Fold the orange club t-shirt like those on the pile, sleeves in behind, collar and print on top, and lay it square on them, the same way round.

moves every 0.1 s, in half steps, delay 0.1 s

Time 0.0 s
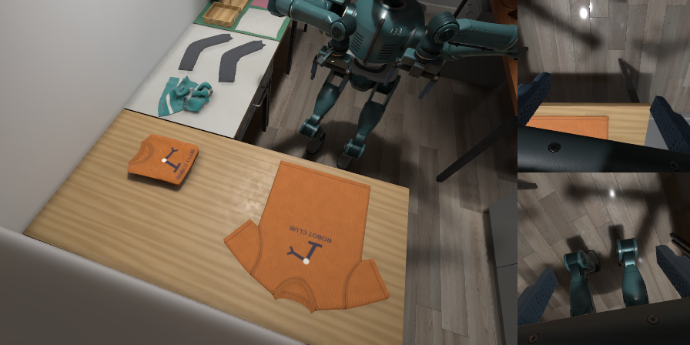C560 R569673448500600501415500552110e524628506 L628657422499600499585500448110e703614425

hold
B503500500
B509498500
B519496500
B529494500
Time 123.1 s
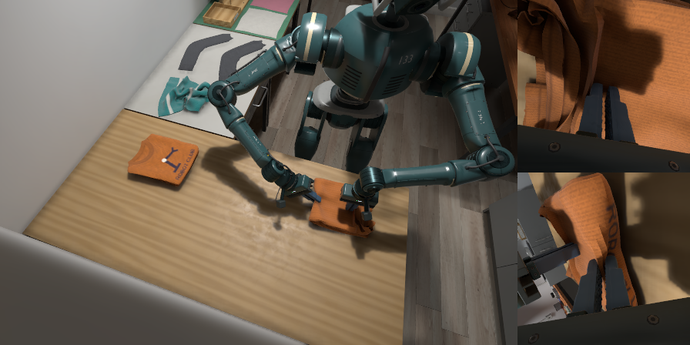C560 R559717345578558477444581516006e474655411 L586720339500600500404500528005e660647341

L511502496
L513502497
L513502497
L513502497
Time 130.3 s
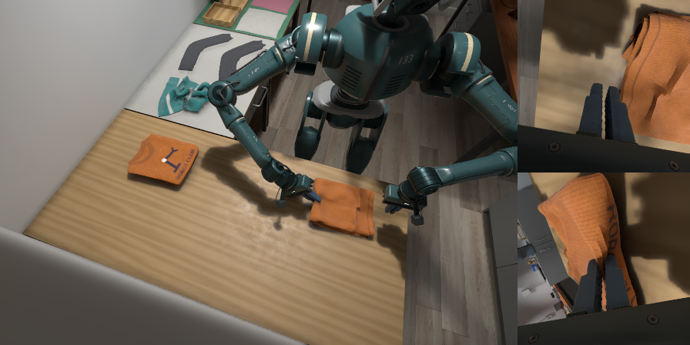C560 R559717345578558477444581516006e474655411 L614706331500600500404500528005e687637347

R500492500503498505500 L508490499500500500510
R500488500502500507500 L512486502
R499486502502500507500 L512486502500500500507
R499486502502500507500 L514484502
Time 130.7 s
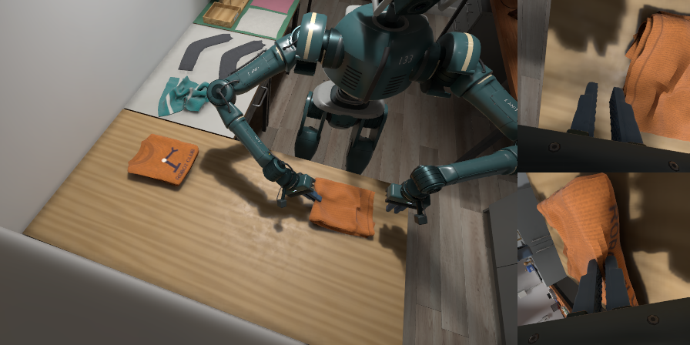C560 R559715345576561479442579517006e474653410 L615704331500600500404500528015e688636348

R500484500504500508500 L516484503502500501508
R500482500502500510500 L517482504
R500478500502498510500 L517480504500500500507
R500478500504498511500 L518478507
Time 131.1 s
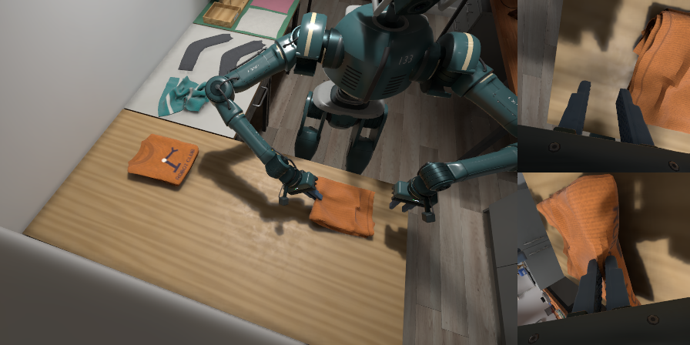C560 R558711345572566480436575518006e473648408 L619700331500600500404500528034e692635350

R500476500503500513500 L520480507500500500509
R502474501503500513500 L522480508
R500474500503500513500 L524480509500500500508
R500474500504500514500 L522478511
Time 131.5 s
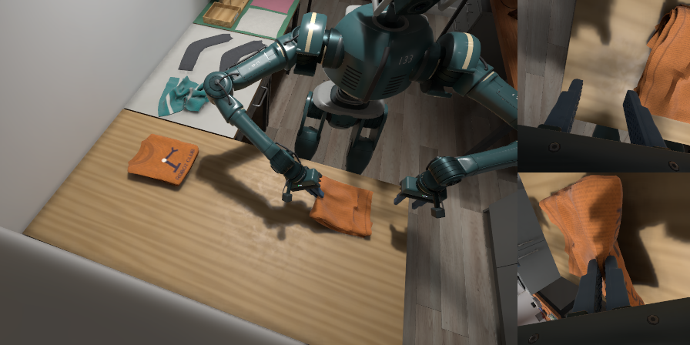C560 R559706345566573482430569520006e473642406 L624696333500600500404500528050e696633352

R498472499504500514500 L524478512500500500508
R500470500504500514500 L522480514
R500472500504500514500 L522482514500500500508
R500472500504500514500 L524482515
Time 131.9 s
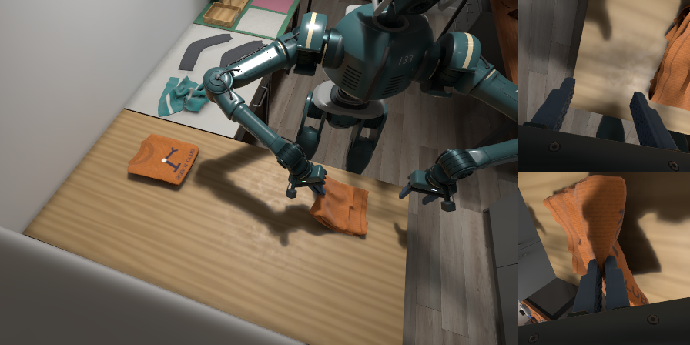C560 R558700345558580484423560522006e474637403 L629692335500600500404500528066e701631356

R500470500504502514500 L524482518500500500506
R500470500504502511500 L523482519
R500472500504500511500 L523484519501500498506
R500474500503500513500 L521486518
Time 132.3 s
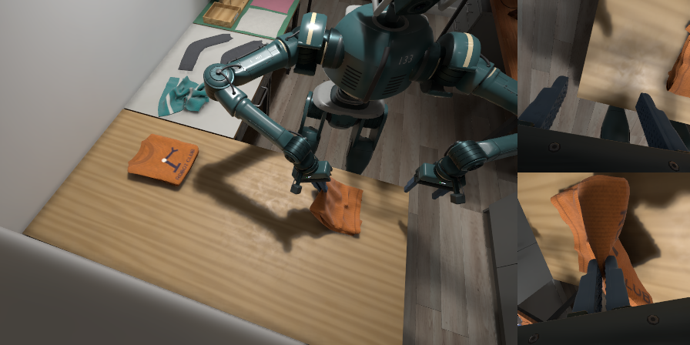C560 R558694345551585486418553524006e475631400 L634688339500600500404500528080e706629361

R500476500503500513500 L521488518500500500504
R500478500504500511500 L520488517
R500478500502502510500 L517488517500500500504
R500480500502502510500 L514492514
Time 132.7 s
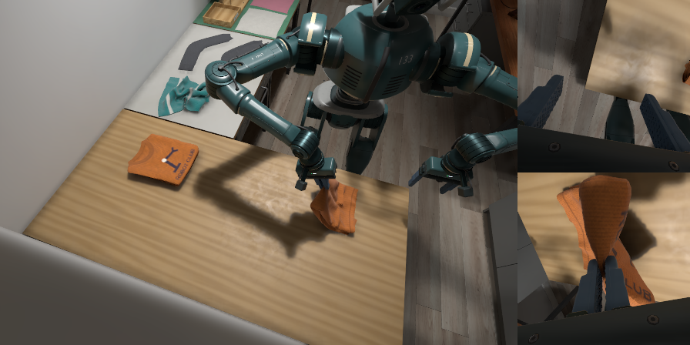C560 R558689345543590488414545525006e477627397 L638685343500600500404500528090e710629365

R500484500502500507500 L514494512
R501490498502500504500 L509496508
hold
hold
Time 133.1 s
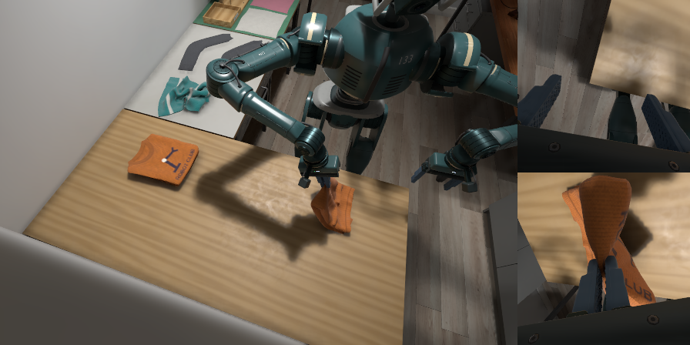C560 R558686345539592489412540526006e478624395 L641684345500600500404500528090e713628368

hold
hold
hold
R500492500500500503500
R500484500500500506500
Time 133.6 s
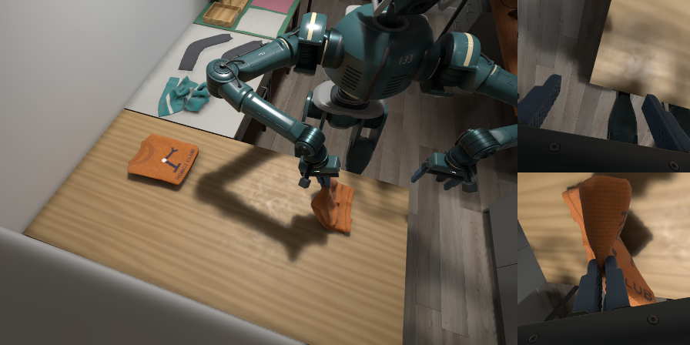C560 R558686345539592489412540526006e478624395 L640684345500600500404500528090e713628368

R500478500502500507500
R499476502504500508500
R497474500502500510500
R497472500502500510500e512468492
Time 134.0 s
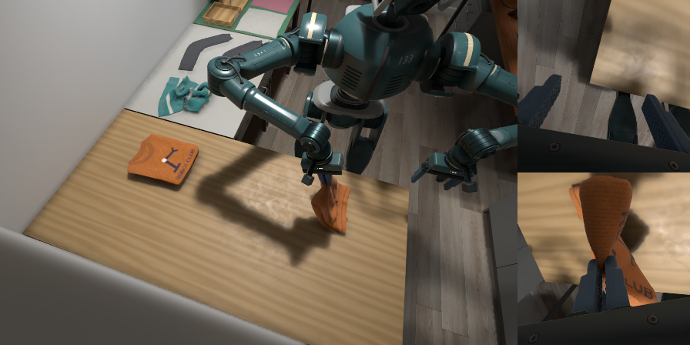C560 R558682345534594490410535527006e480621394 L640684345500600500404500528090e713628368

R497470500504500511500e513470490
R496468502504500511500e512474492
R494468500504500511500
R494466500504500511500
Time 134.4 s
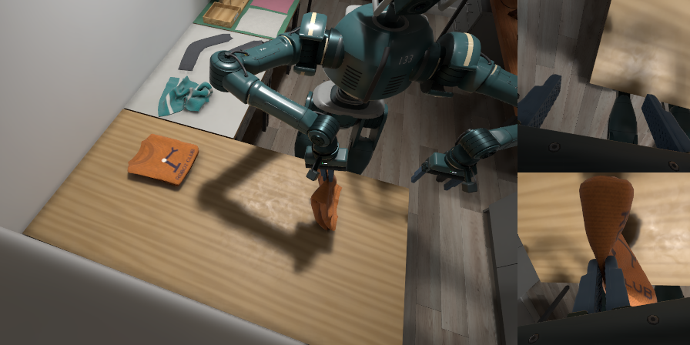C560 R557676345527596492408528528006e482615392 L640684345500600500404500528090e713628368

R493466502504500514500
R493466502504500514500
R493466502503500513500
R492466504502500510500
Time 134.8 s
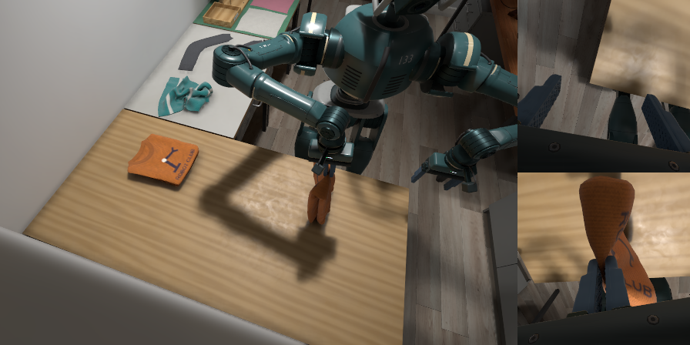C560 R556668345517598495406518528006e485610391 L640684345500600500404500528090e713628368

R491468505504500511500
R489468504504500511500
R487470503502500510500
R486472504502500510500
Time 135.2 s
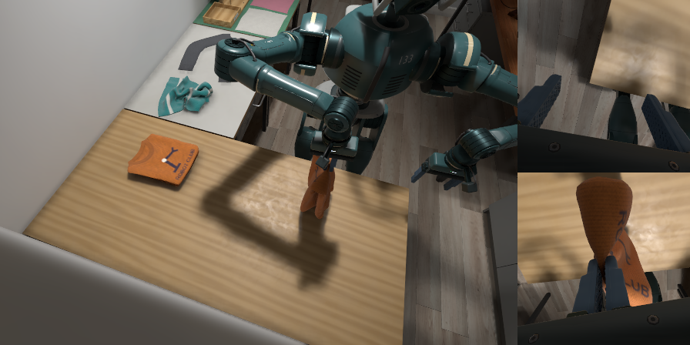C560 R554662346510599497405511529006e487605390 L640684345500600500404500528090e713628368

R486476504504500508500
R486476504502500507500
R487478503502500507500
R489480504502500507500
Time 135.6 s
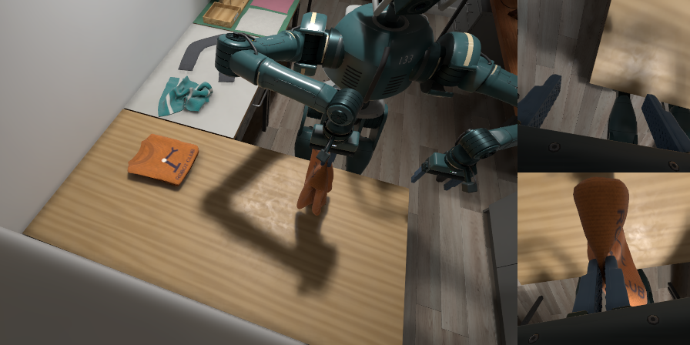C560 R551656347504600499404504529006e488602391 L640684345500600500404500528090e713628368

R490484502e503484505
R490486502502500504500
R493492502
hold
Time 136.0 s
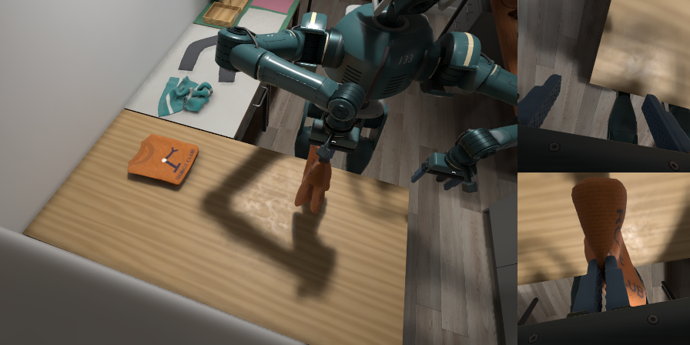C560 R549653347501600500404500529006e489599392 L640684345500600500404500528090e713628368

hold
hold
hold
hold
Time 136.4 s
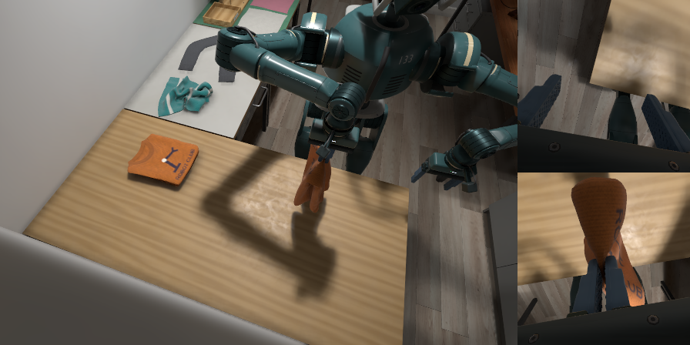C560 R549653347500600501404500529006e489599392 L640684345500600500404500528090e713628368

hold
B500499498
B501495492
B503487482
B504480471
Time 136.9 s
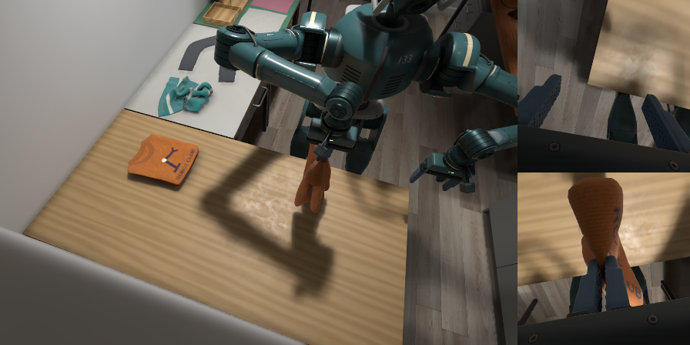C560 R546653348500600501405500530006e488599393 L638684344500600500404500529090e712628367

B505473462
B505469456
B505467452
B505466451
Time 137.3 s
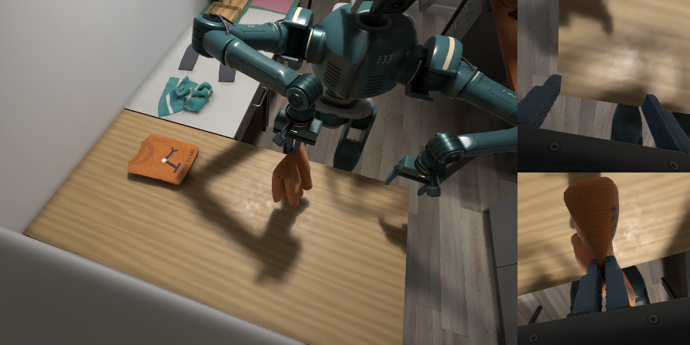C560 R524653356500600501409500541006e473599405 L615684341500600500408500540090e693628357

B505466452
B505469456
B505474462
B504480471
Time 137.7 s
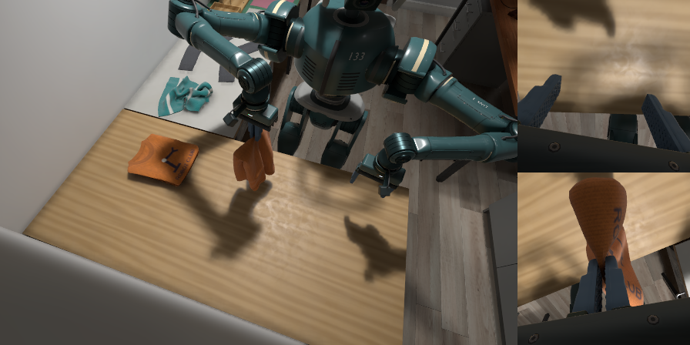C560 R499653368501600500415500553006e455599425 L587684341500600500415500552090e666628346

B502487481
B501495491
hold
hold
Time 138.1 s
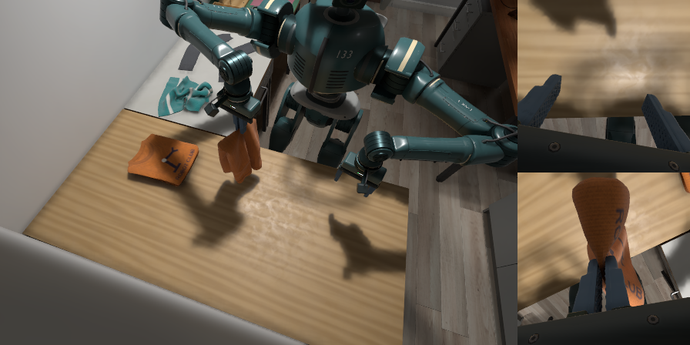C560 R490653374501600500418500557006e447599434 L577684342500600500417500556090e653628342

L500500500
hold
hold
hold
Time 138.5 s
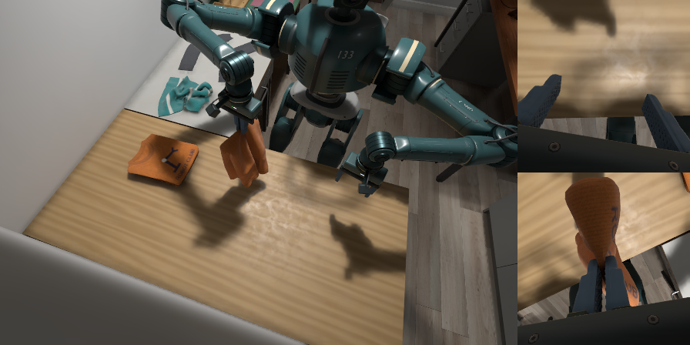C560 R491653373500600500418500557006e448599434 L577684342500600500417500556090e654628342

hold
hold
R492498501500500503500
R483498501502498504500
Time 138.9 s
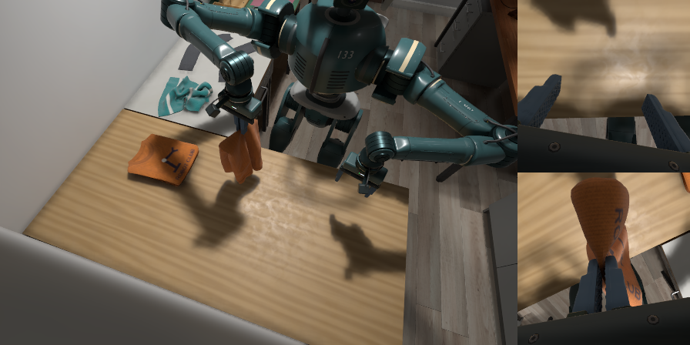C560 R491653373500600500418500557006e448599434 L577684342500600500417500556090e653628342

R476498501503498505500
R475498502503498505500
R473498501503496505500
R472498502502496507500
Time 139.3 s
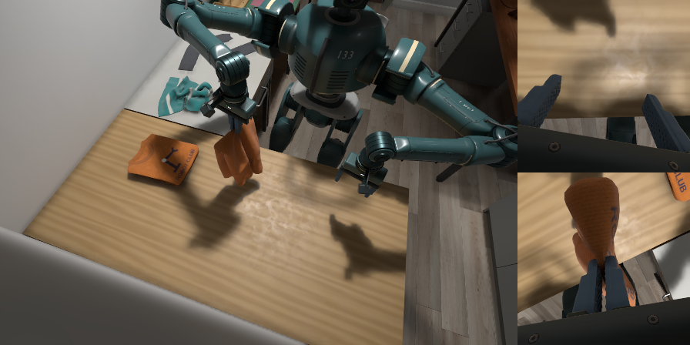C560 R486652373496600502417496556006e447599435 L577684342500600500417500556090e653628342

R470498501504496508500
R469498503504496508500
R466498503505498507500
R463496503505498507500
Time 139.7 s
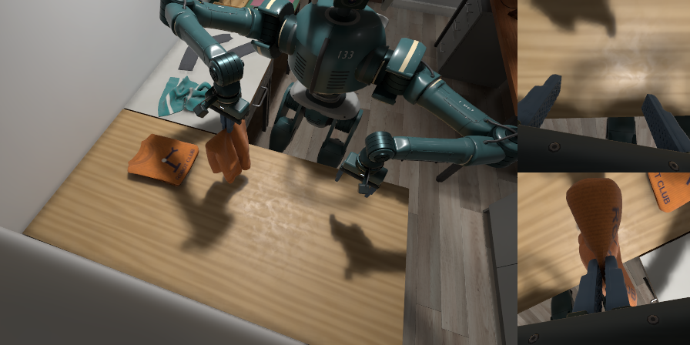C560 R479652374491600505416490553006e447599436 L577684342500600500417500556090e653628342

R463496503504496508500
R461498503504496508500
R459498505505496509500
R458498504505496509500
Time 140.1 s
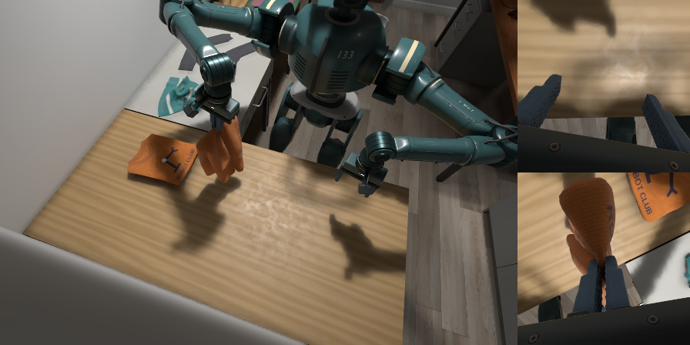C560 R472651375487599507415485551006e446600437 L577684342500600500417500556090e653628342

R458496504505496509500e499494507
R456496505505496509500e499492510
R455496507505496509500
R452498507505496509500
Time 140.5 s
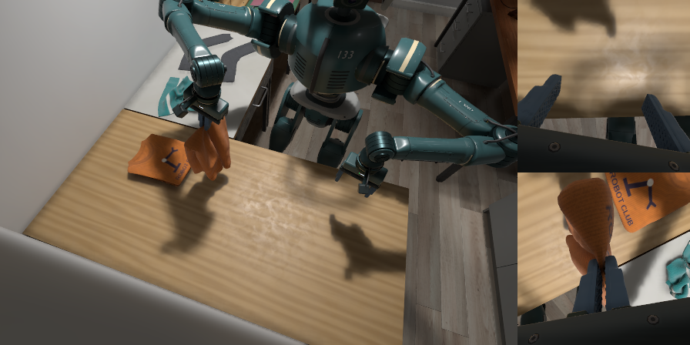C560 R462651376479597511415476547006e446599439 L577684342500600500417500556090e653628342

R452498507505496512500
R452498507505496512500
R451496508505496512500
R450498510505494509500
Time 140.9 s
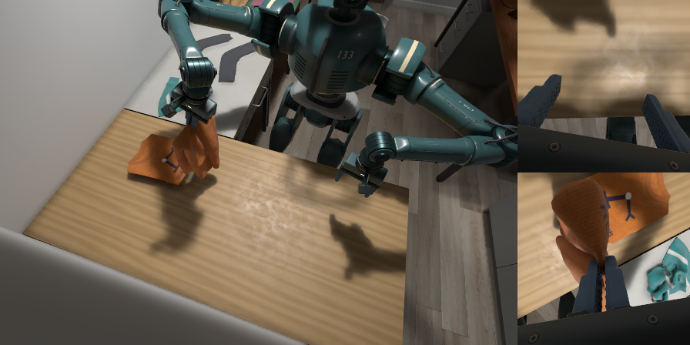C560 R453651377472595514416469544006e445599441 L577684342500600500417500556090e653628342

R450498510505494509500
R448498512507496511500
R448498512505496512500
R450498513505496512500
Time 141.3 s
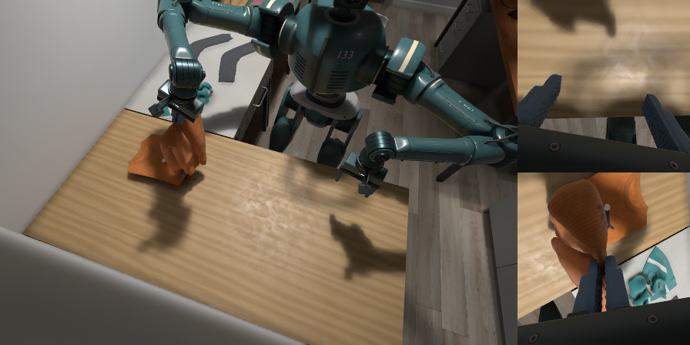C560 R441650380464592517417460539006e444600443 L577684342500600500417500556090e653628342

R450500513505496512500
R447500513505496512500
R447500513505496512500
R449498514505496512500e498496512
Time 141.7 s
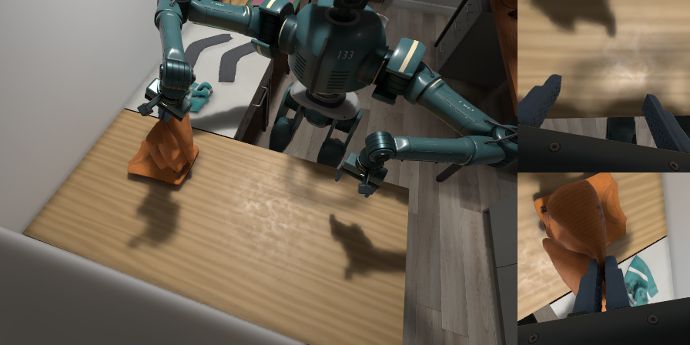C560 R430650383456588519419452534006e443601446 L577684342500600500417500556090e653628342

R450498513504496511500
R449498514504498511500
R449500514504498511500
R450500513504496511500
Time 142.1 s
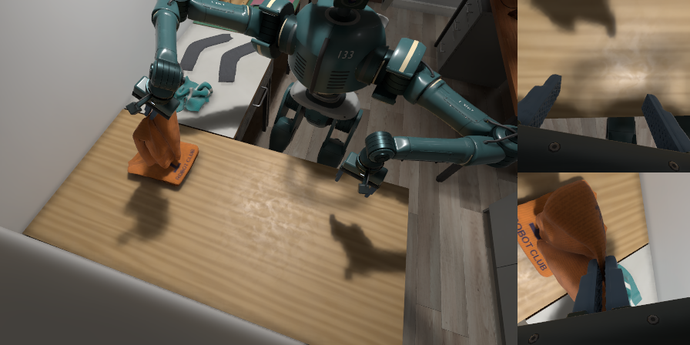C560 R421650386449584521422445531006e442601449 L577684342500600500417500556090e653628342

R452498514504496511500
R452498514505496509500
R453500513504496511500
R453500513504498511500
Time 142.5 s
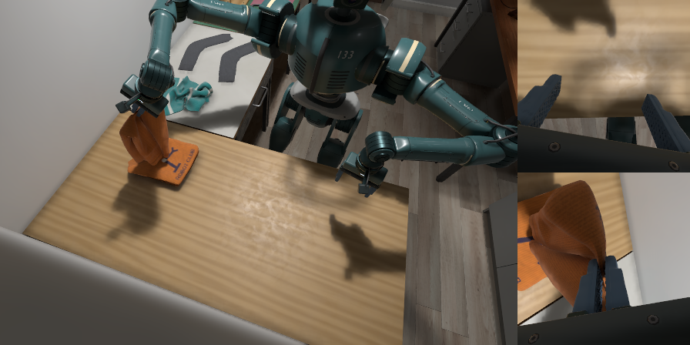C560 R409650389442579522426438527006e441602451 L577684342500600500417500556090e653628342

R454500514504498511500
R457498514504496511500
R457500514502496510500
R457498514502498510500
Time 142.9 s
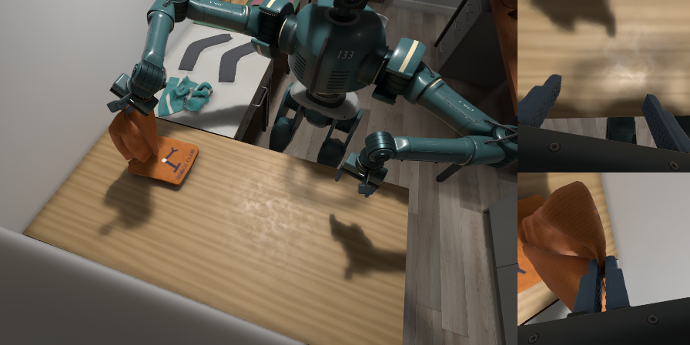C560 R401650392436574523430433524006e440603453 L577684342500600500417500556090e653628342

R460500511502498510500
R463500510504498508500
R464500512504498508500
R464498512501498508500
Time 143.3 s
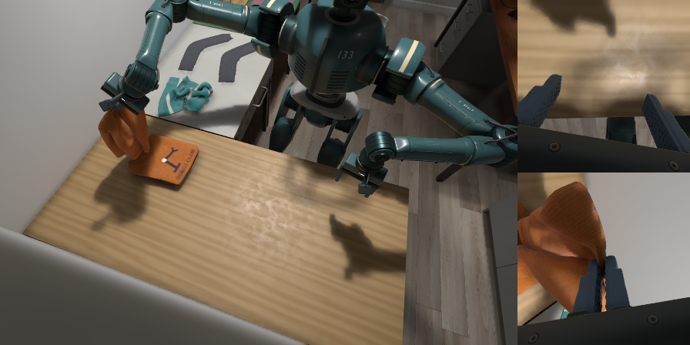C560 R392650394432569523434428521006e439604455 L577684342500600500417500556090e653628342

R467498511501498508500
R468498510502498507500
R471500510502498507500
R471500510502498507500
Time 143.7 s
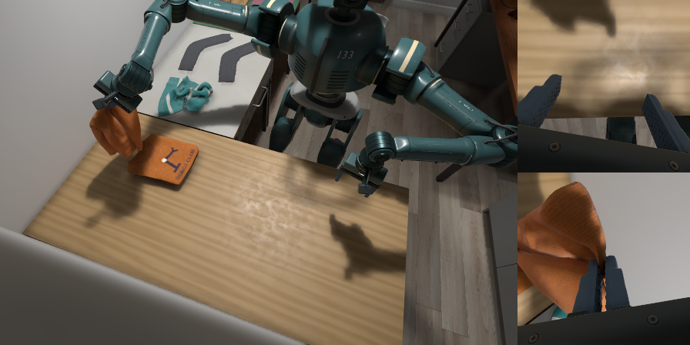C560 R384650397427565523438424519006e439605457 L577684342500600500417500556090e653628342

R474500509502498507500
R478498508
R486498504
hold
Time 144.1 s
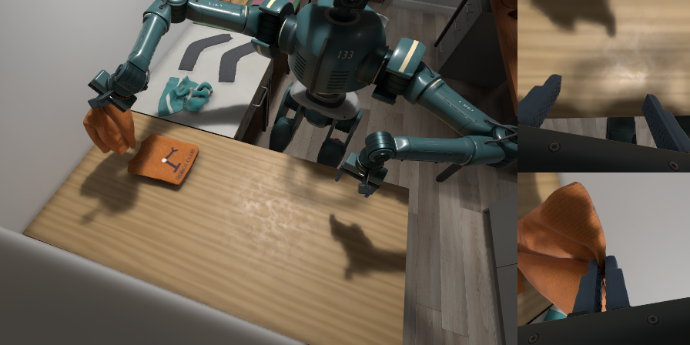C560 R379650399425562523441421518006e438606458 L577684342500600500417500556090e653628342

hold
hold
hold
hold
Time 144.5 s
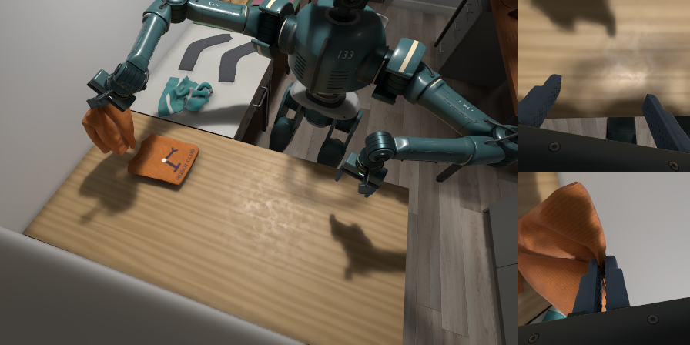C560 R378650399425562523441421518006e438606458 L577684342500600500417500556090e653628342

hold
hold
hold
hold
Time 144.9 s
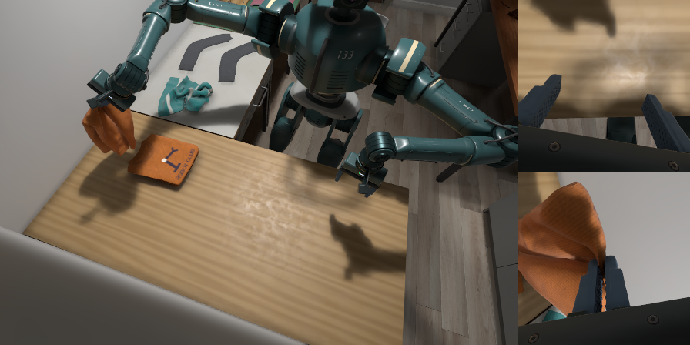C560 R378650399425562523441421518006e438606458 L577684342500600500417500556090e653628342

hold
hold
hold
hold
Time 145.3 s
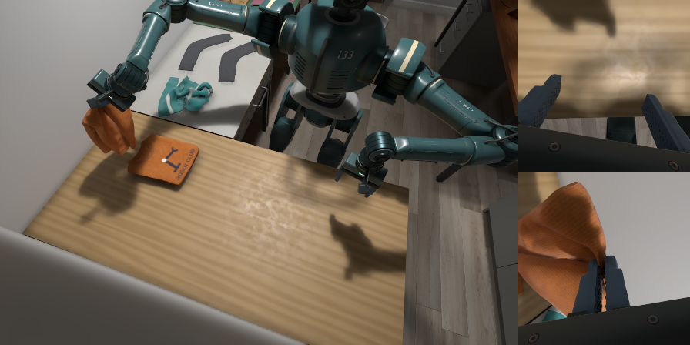C560 R378650399425562523441421518006e438606458 L577684342500600500417500556090e653628342

hold
hold
hold
hold
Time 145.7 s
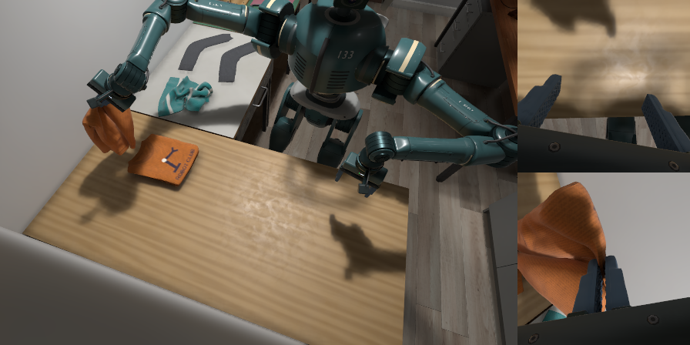C560 R378650399425562523441421518006e438606458 L577684342500600500417500556090e653628342

hold
hold
hold
hold
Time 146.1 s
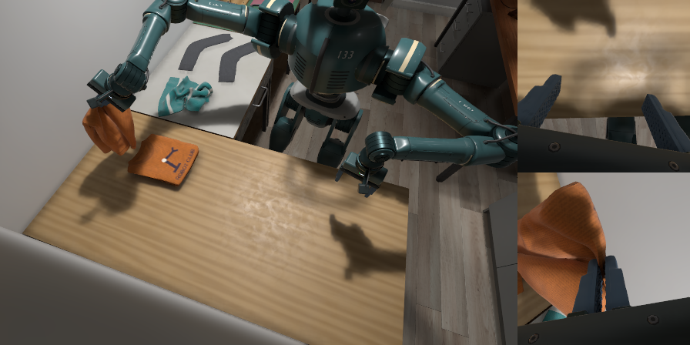C560 R378650399425562523441421518006e438606458 L577684342500600500417500556090e653628342

R510500498
R518498494500500497500
R523498491497500495500
R523498491496500492500
